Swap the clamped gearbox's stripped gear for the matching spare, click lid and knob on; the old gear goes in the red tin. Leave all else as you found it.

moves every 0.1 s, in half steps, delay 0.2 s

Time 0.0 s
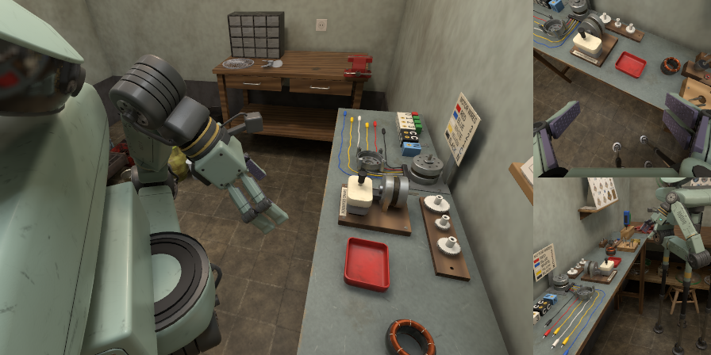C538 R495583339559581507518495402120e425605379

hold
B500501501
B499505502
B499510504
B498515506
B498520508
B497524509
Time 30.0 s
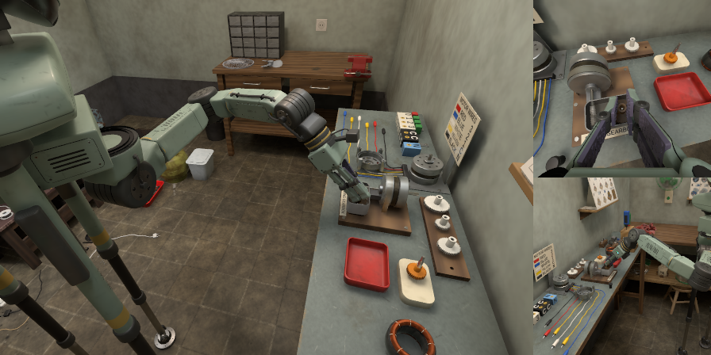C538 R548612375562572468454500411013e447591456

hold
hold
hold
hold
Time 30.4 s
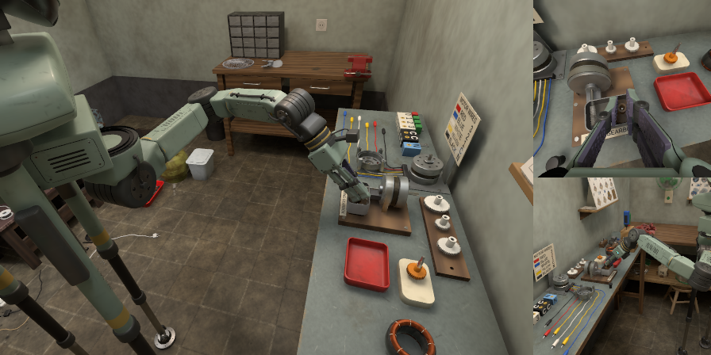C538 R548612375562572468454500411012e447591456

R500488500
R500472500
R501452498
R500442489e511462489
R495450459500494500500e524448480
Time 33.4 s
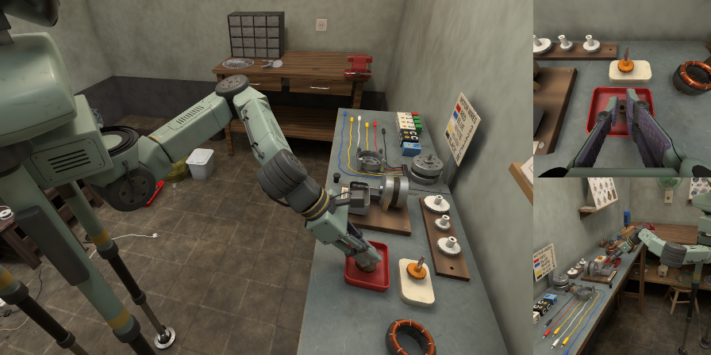C538 R543622337569570481473500404012e473577435

hold
hold
R500500500500498500511
hold
hold
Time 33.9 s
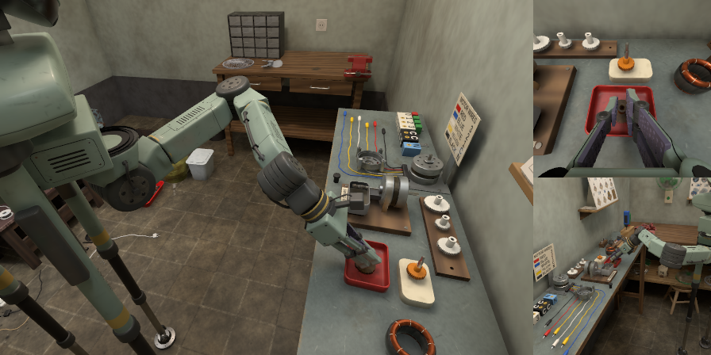C538 R543622337569570481474500403012e473577435

hold
hold
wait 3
R500476500500500500509
R504450502e490468498
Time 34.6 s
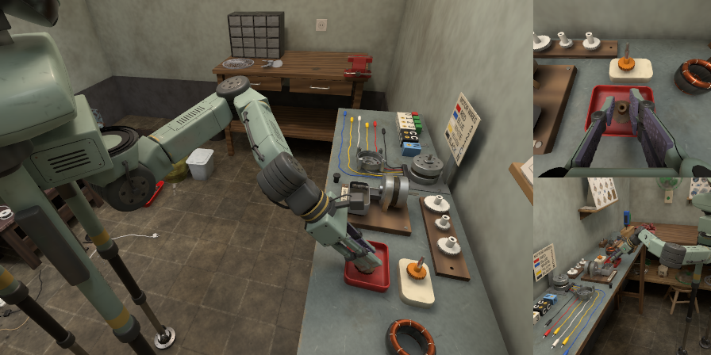C538 R543622337569570481474500403023e473577435

R522434505
R546432509
R571452512
R589472516501500503500
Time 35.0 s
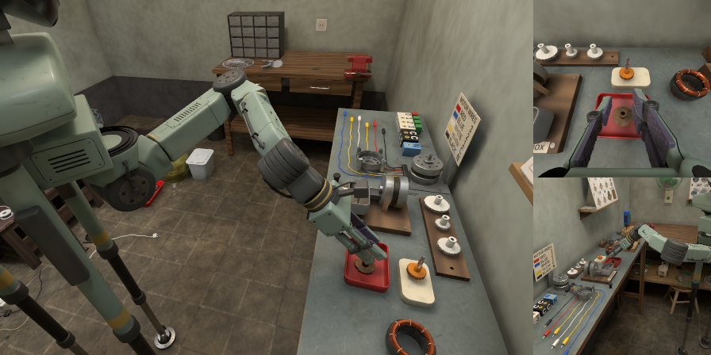C538 R547611338569570481474500403032e472571433

R601482518
R603484519e528504470
R603484519500500500500
R596486519502500501500
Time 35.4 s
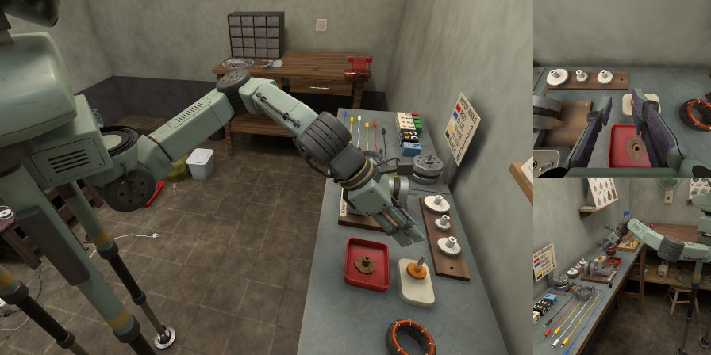C538 R566605341568571482474500403032e478572428

R589498516
R573512513500500500500
R542524509
R516532504
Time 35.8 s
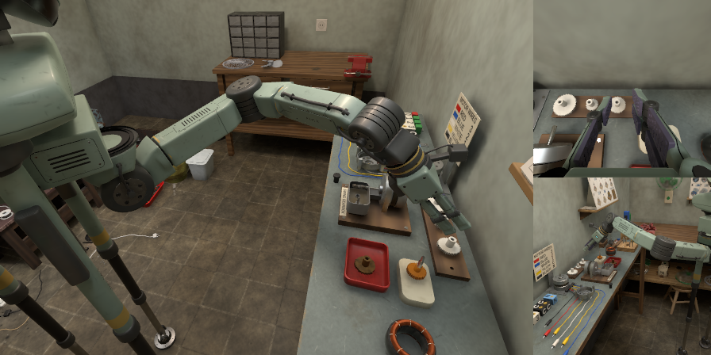C538 R586603345567572482474500403032e484575420

R503524499
hold
hold
hold
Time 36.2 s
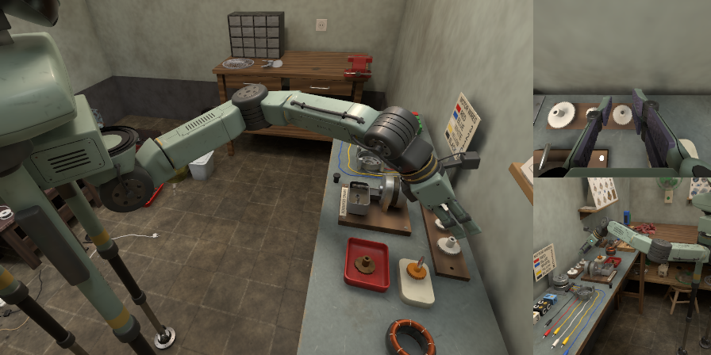C538 R589608345567572482474500403032e485578420

hold
R499518502500500500491e498502504
R497534501e497506507
R500540500
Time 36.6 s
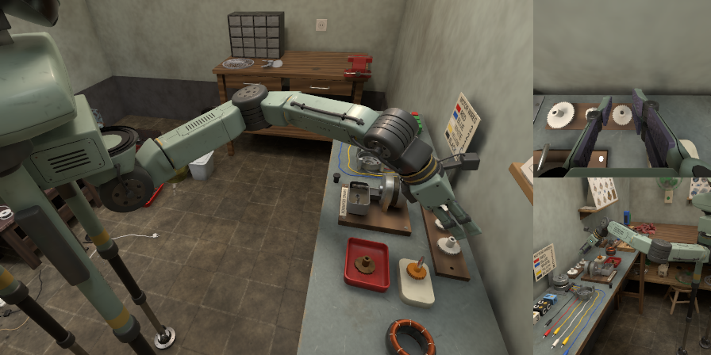C538 R589609345567572482474500403032e485578420

R500536500
R500528500
R500518500
R500508500
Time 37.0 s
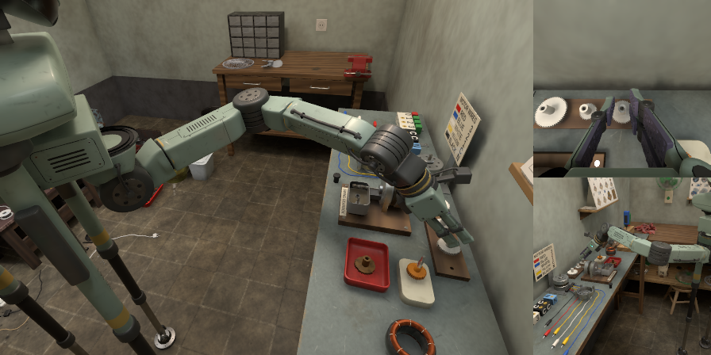C538 R589617345567572482474500403023e485581421

hold
hold
R500500500500500500476
hold
hold
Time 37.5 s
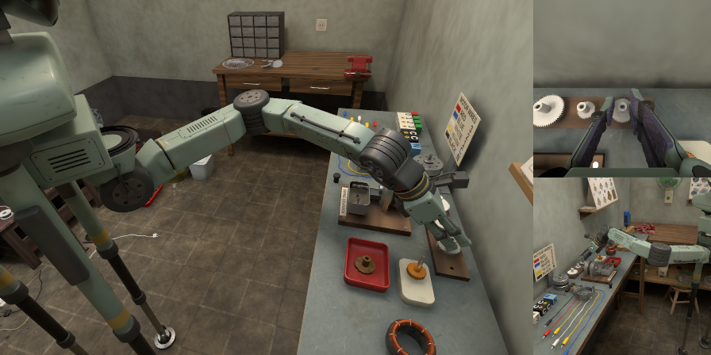C538 R589618345567572482474500403023e485582421

hold
hold
hold
hold
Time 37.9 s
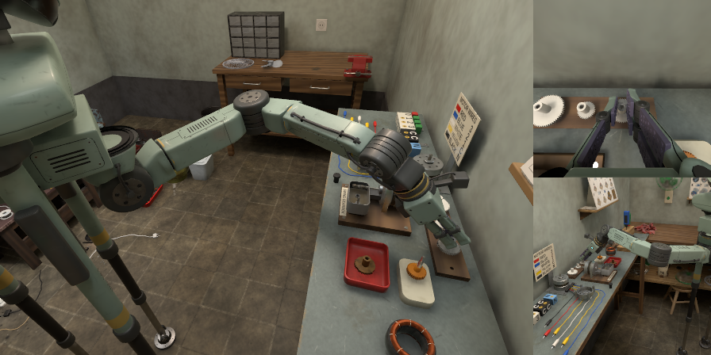C538 R589618345567572482474500403013e485582421

hold
hold
hold
R500484500
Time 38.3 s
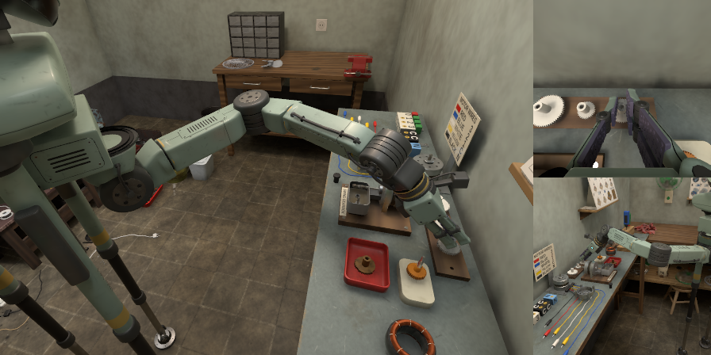C538 R589618345567572482474500403013e485582421

R497466501
R483444504500502500500
R466436509500504500500
R437442517500508500500e462466538
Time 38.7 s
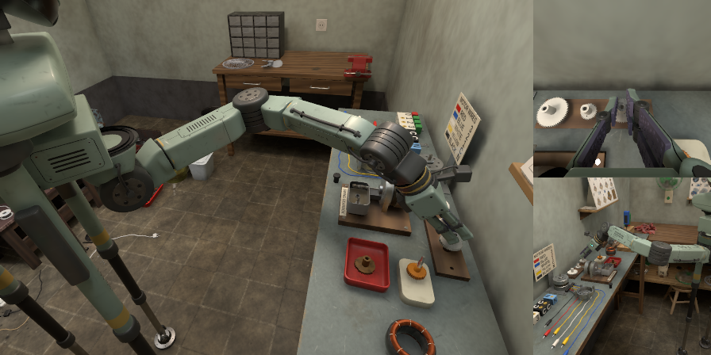C538 R588612345567572482473500404013e485579422

R412460524499510502500e446472557
R404470533499512502500
R406474543499512502500
R416476556501512503500
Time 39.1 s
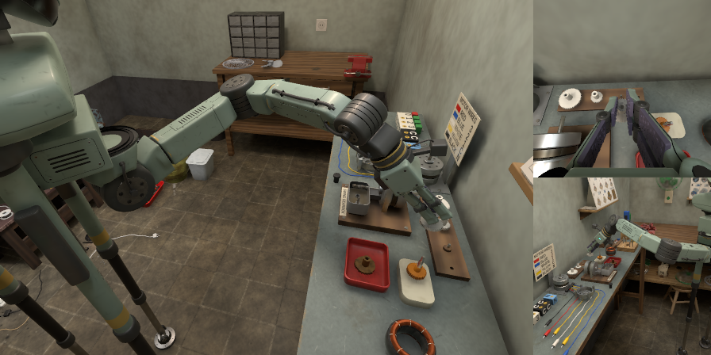C538 R571601351566571477467500406013e474573433

R422476567501512503500e420508566
R430480579499514502500e417516563
R443490580500514500500e422528556
R457520567500510500500e438540544
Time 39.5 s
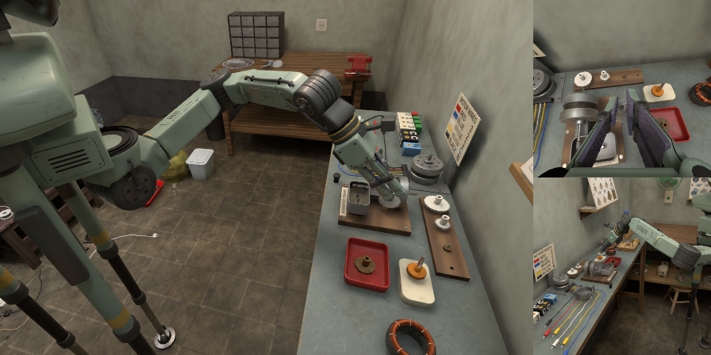C538 R554596365564572471459500409013e457575447

R470550546e454546533
R486554522499502502500e474538520
R496544509e490524509
R500524500
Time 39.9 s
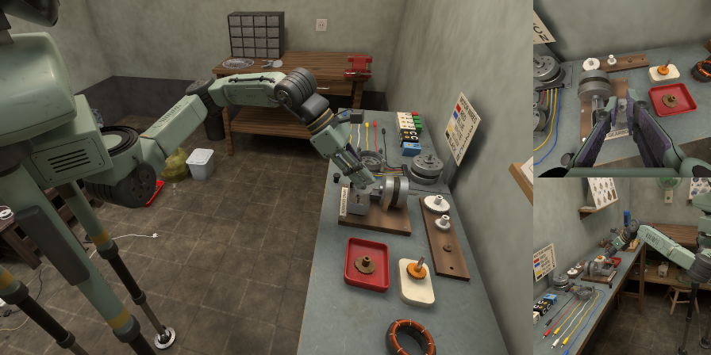C538 R548603375562572468455500411013e447584455

hold
hold
hold
hold
R500502500
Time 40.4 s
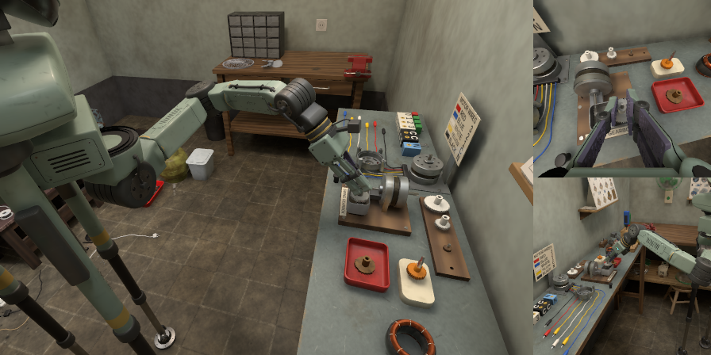C538 R548606375562572468454500411013e447585455

R500504500
R500506500
R500508500
R500510500
R500512500
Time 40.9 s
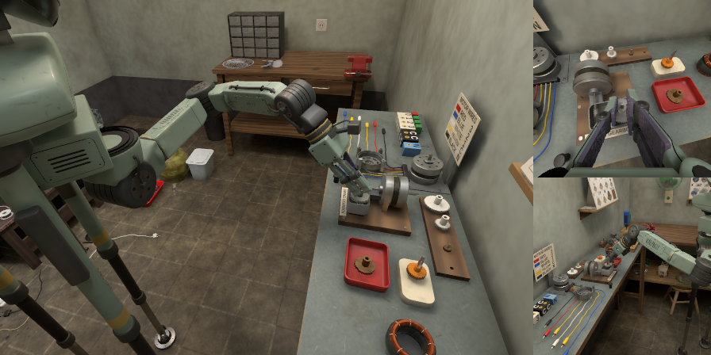C538 R548608375562572468454500411013e447586455

R500512500
R500512500
R500512500
R500512500
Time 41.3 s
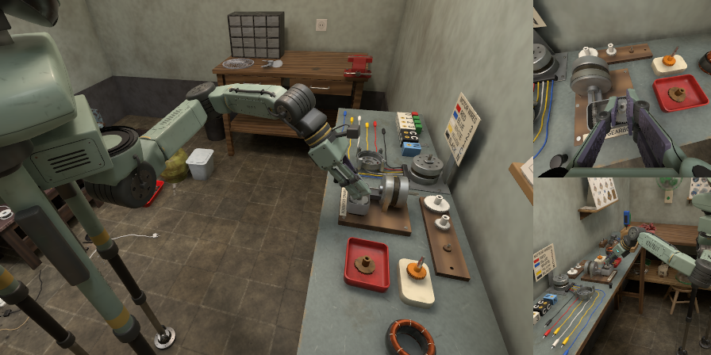C538 R548610375562572468454500411013e446587456

R500508500
R500504500
hold
hold
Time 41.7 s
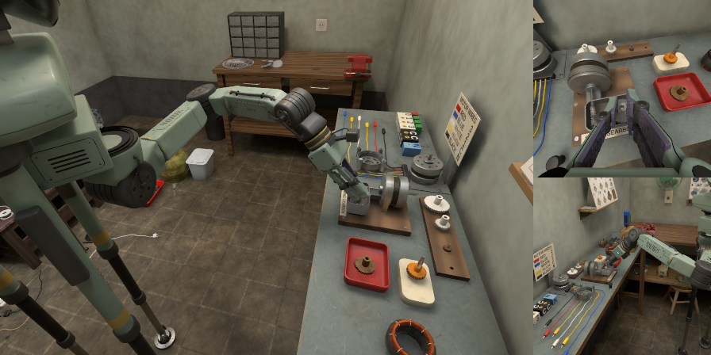C538 R547612375562572468454500411013e446589456

R500502500502500501510
R500502500502500501505
hold
hold
hold
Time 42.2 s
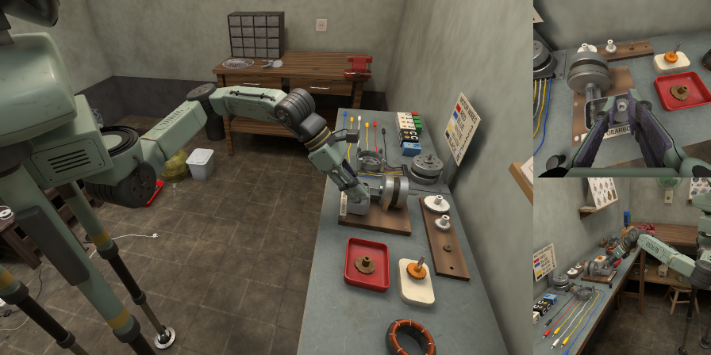C538 R547612375562572469454500411018e446588456

hold
R500490500
R500478500
R502460496
R505448489e511464489
R514446462498496499500
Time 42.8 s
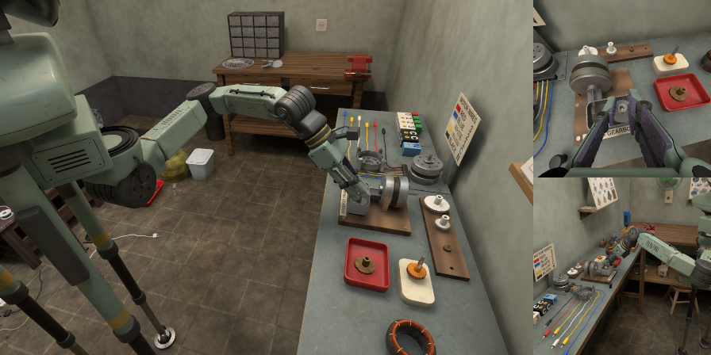C538 R547609375562572469454500411018e447586455

R525454435499490497500
R534472414499488497500
R537486407499488497500e570452441
R535492406499488497500
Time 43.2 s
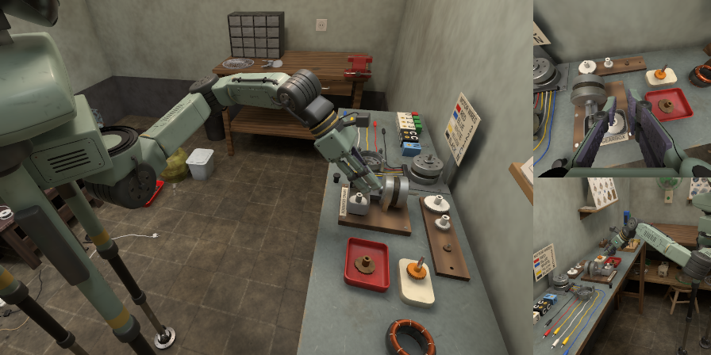C538 R551598365564571471459500409018e458576447

R535492406499488497500
R537494403499486497500
R535498406500488496500e571488419
R529516421500490496500e563516433
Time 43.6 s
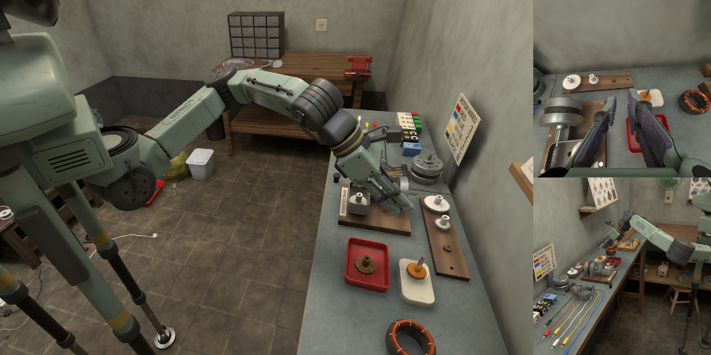C538 R559596345567571476467500406018e473568432

R521538444499492497500e549528451
R512546470e527526477
R504538491e509514495
R500522500500500500500e501508503
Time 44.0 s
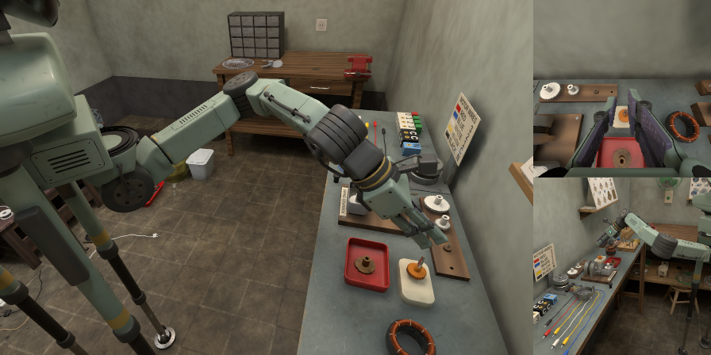C538 R565601329569570481474500404018e483572421

hold
hold
hold
hold
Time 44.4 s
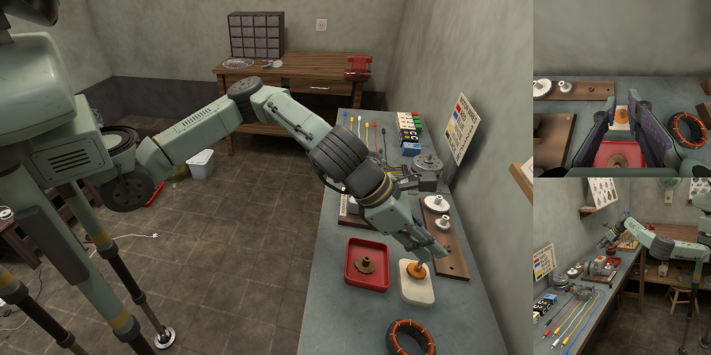C538 R565605329569570481474500403018e483573421

R497516501
R497532501
R499538502
R500534500
R500526500
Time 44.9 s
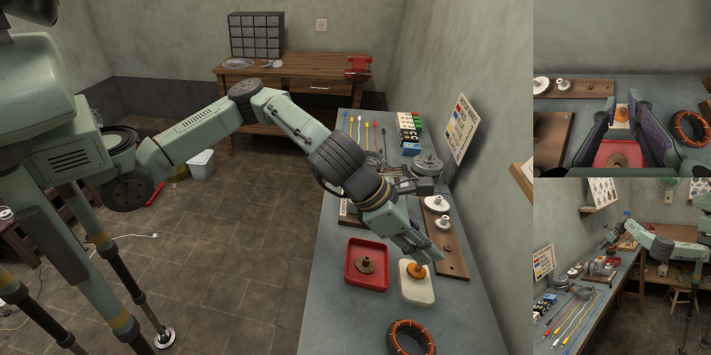C538 R565609329569570481474500403018e483576422

R500518500
R500508500
hold
hold
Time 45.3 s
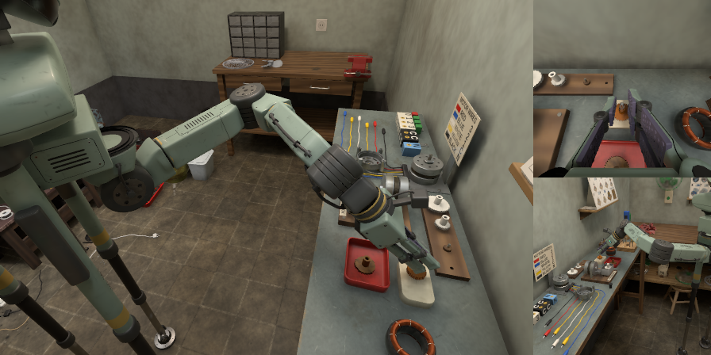C538 R565614329569569481474500403018e484578422

R499500502500500500482
hold
R500500500
hold
hold
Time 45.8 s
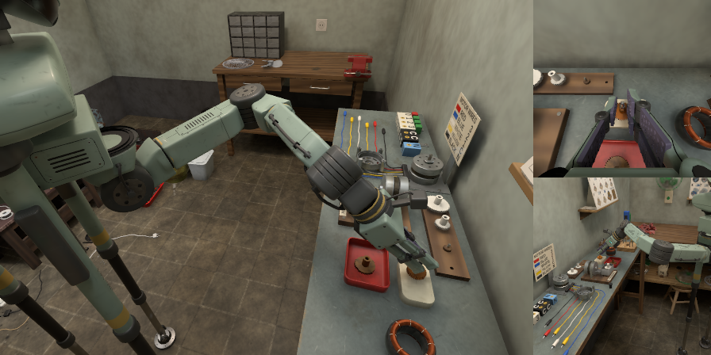C538 R564614329569569481474500403009e484578423

hold
hold
hold
hold
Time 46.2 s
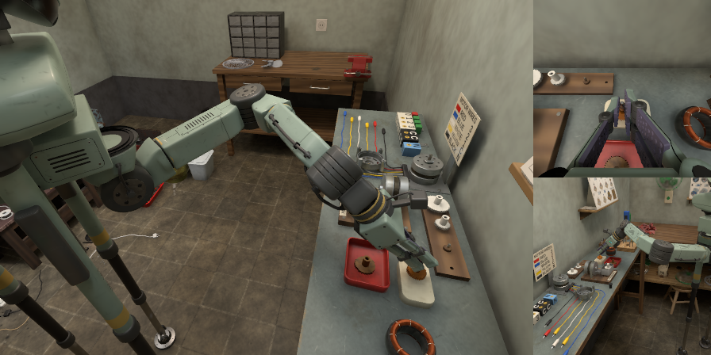C538 R564614329569569481474500403007e484578423

hold
R500484500
R498466504
R493448521
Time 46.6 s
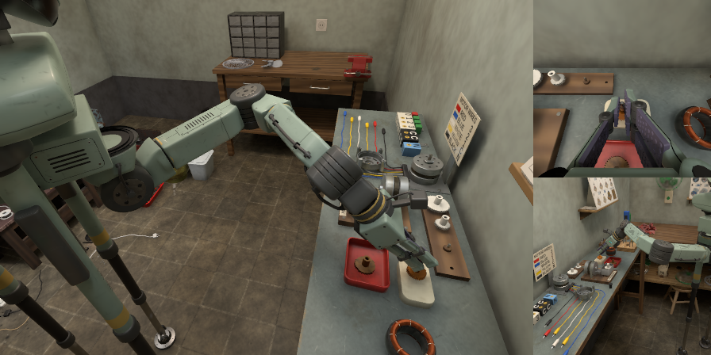C538 R564613329569569481474500403007e484578422

R487438542
R480442568e454476548
R474454587e442486560
R471462594e435496566
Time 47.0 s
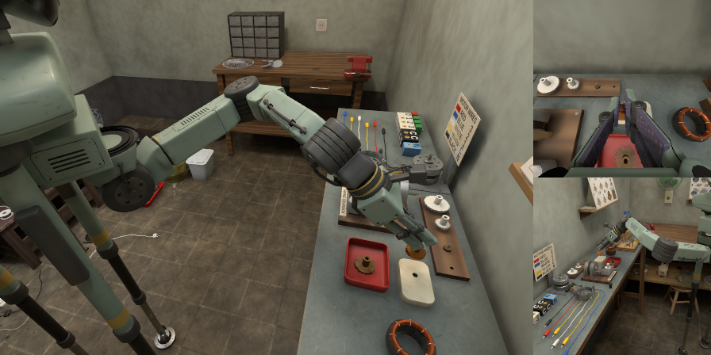C538 R562602338570569481474500403007e478573429

R470462598e432500563
R471462596e430500558
R471464594
R473466595
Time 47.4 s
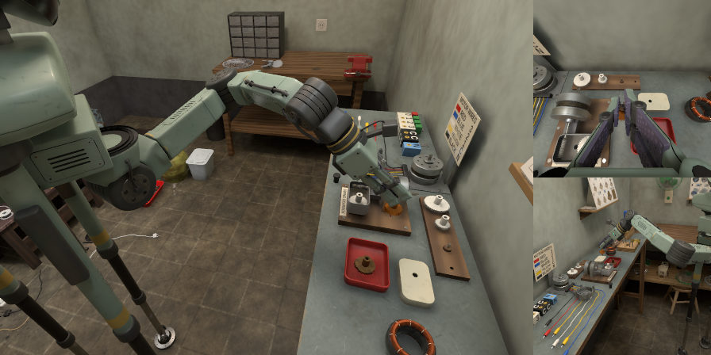C538 R556593358570569481474500404007e463572442

R474478593
R478514578
R483554556e454540533
R492568529
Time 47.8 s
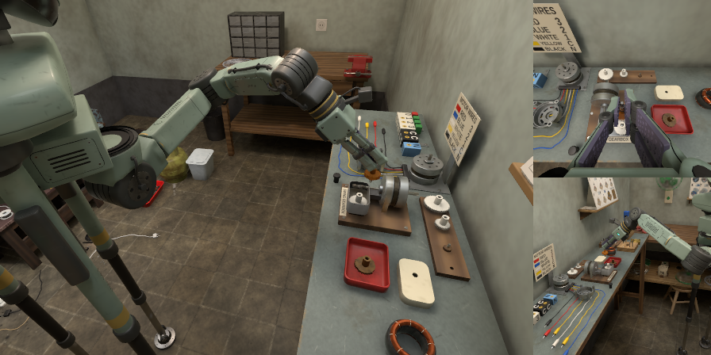C538 R550590378570569481474500404007e450578452

R496562509
R500546500
R500530500
R500516500
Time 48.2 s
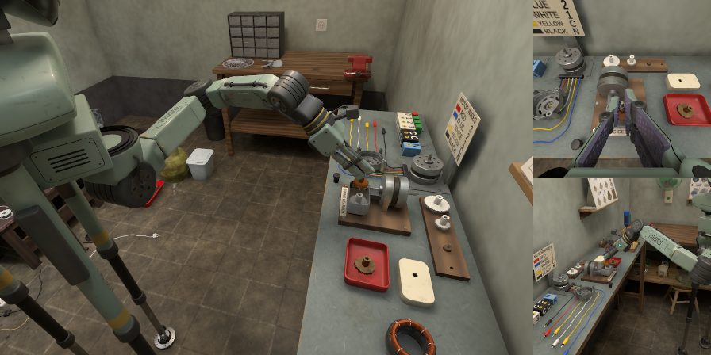C538 R549602381570569481474500403007e446585455

hold
hold
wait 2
R500500500
R500502500
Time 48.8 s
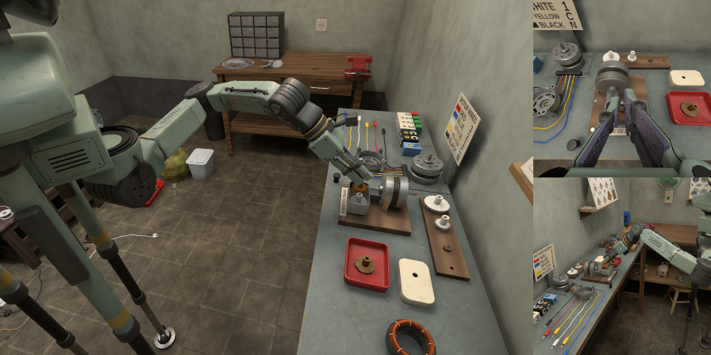C538 R549604381570569481474500403007e446586456

R500506500
R500508500
R500508500
R500510500
R500510500
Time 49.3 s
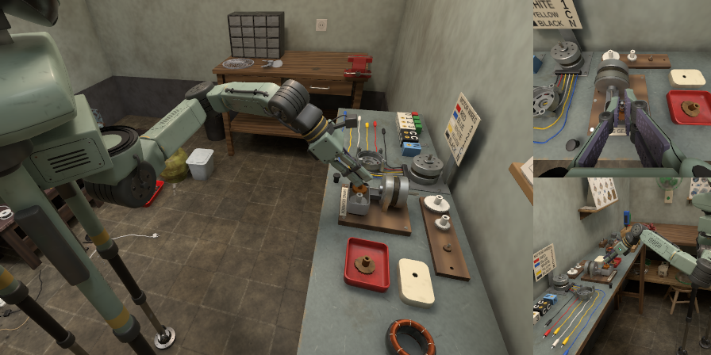C538 R549606381570569481474500403007e446587456

R500510500
R500508500
hold
hold
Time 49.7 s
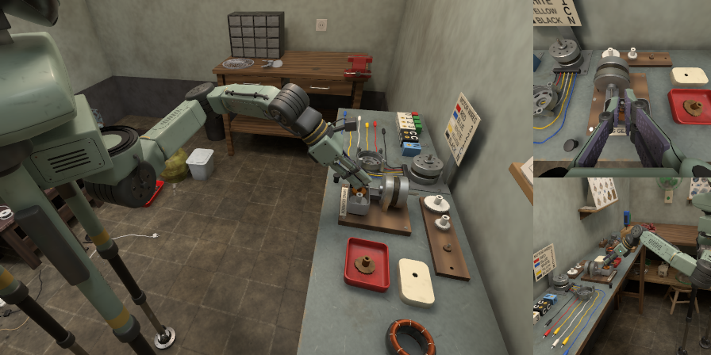C538 R549608381570569481474500403007e446588456

R500500500500500500510
hold
hold
hold
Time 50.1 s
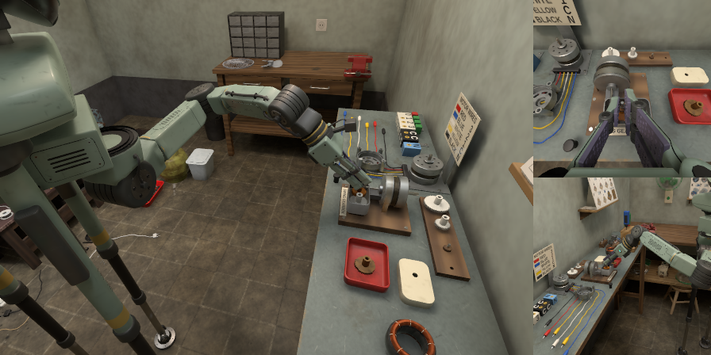C538 R549608381570569481474500403011e446588456

hold
hold
R500486500500500500540
R501470498500500500540
R502448496500500500540e506466492
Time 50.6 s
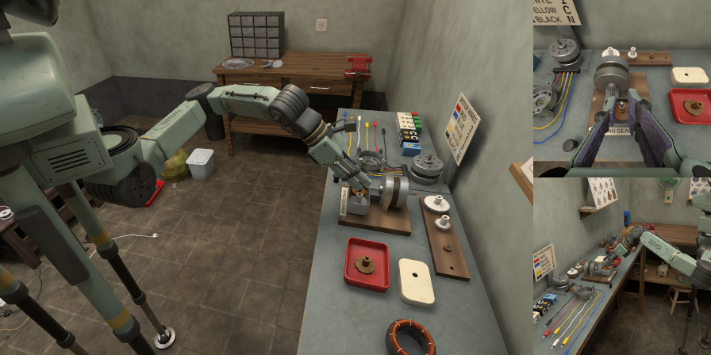C538 R549608381570569481474500403017e446588456

R503432488500500500540e512454486
R510446461501500503540e534454475
R521470429501500503540e557458461
R526500411501500503540e569470453
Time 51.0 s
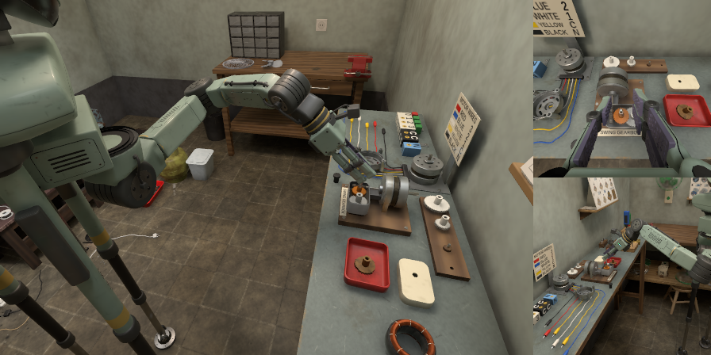C538 R549596380569569481474500403042e449579453

R525518409501498503540e569474449
R526524407501498503540
R528526403501500503538
R526524407499500502500
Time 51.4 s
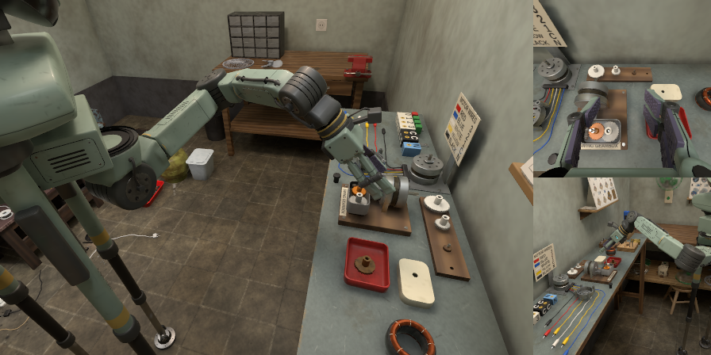C538 R555597361568572483475500403078e465573441

R526524407499500502500e563490433
R525526409501500503500e558488429
R524530412501500503500
R518542432
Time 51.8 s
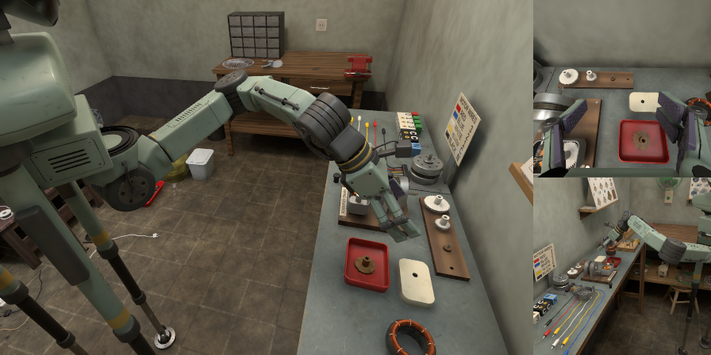C538 R561602340566573483475500403112e478571427

R514554452499500502500
R507550477
R503538493
R500522500
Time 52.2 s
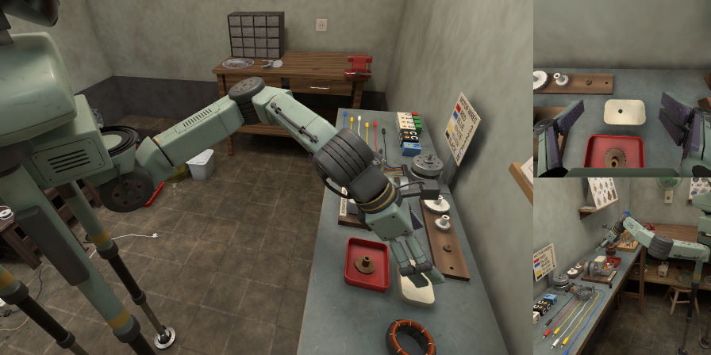C538 R564611327565575484475500403112e486575418

hold
R499500502
hold
hold
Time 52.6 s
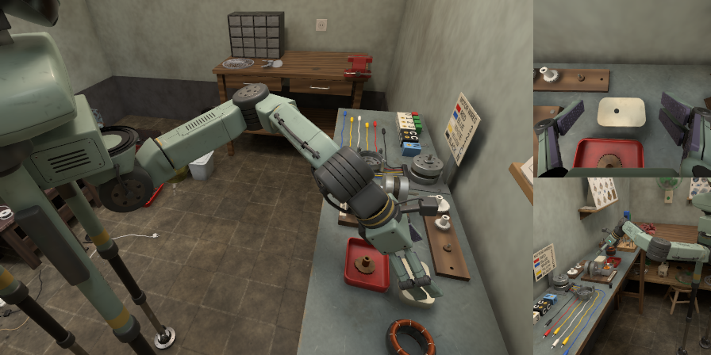C538 R564615326565574483475500403112e486576418

hold
R500518500500502500500
R499538502500504500500
R499546502e499514508
R500540500e501512503
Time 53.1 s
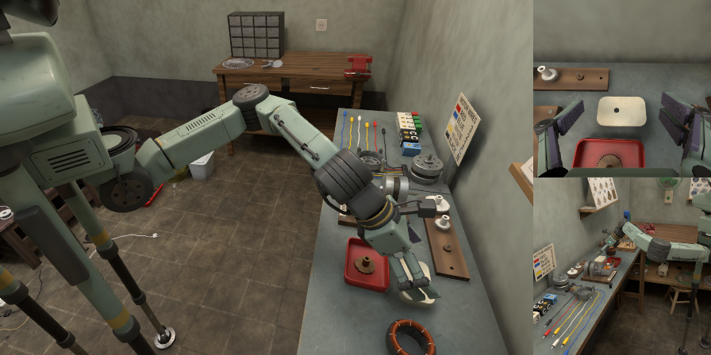C538 R564619327564574482474500404112e486579419

R500530500
R500520500
R500510500
hold
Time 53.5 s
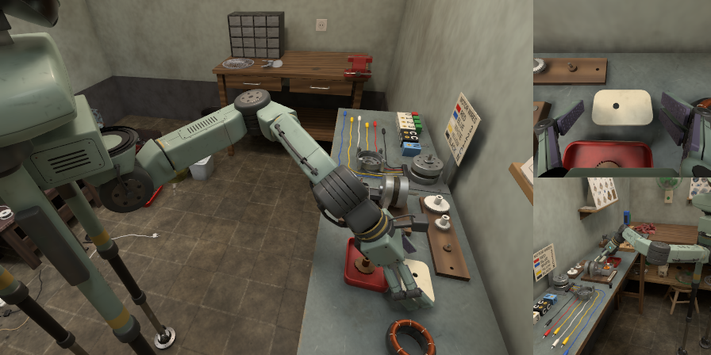C538 R564626327564574482473500404112e486581420

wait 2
R500500500500500500460
R500500500500500500460
R500500500500500500460
R500500500500500500460
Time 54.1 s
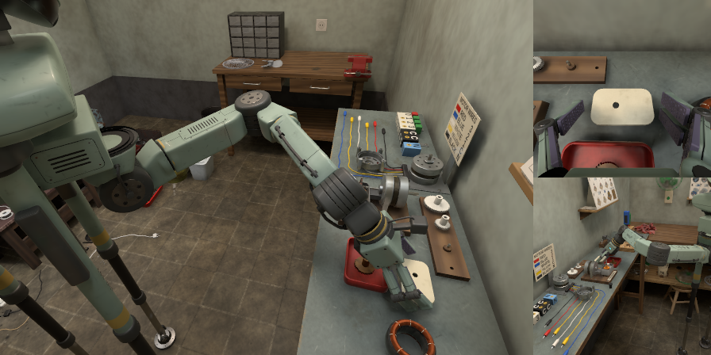C538 R564626327564574482473500404110e486581420

R500500500500500500460
R500500500500500500490
R500500500500500500490
R500500500500500500490
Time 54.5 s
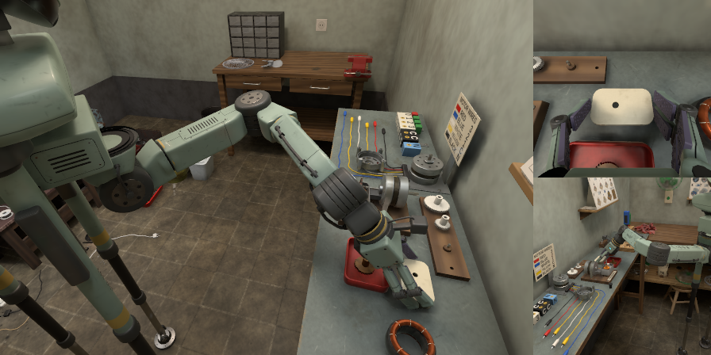C538 R564626327564574482473500404094e486581420

hold
hold
hold
hold
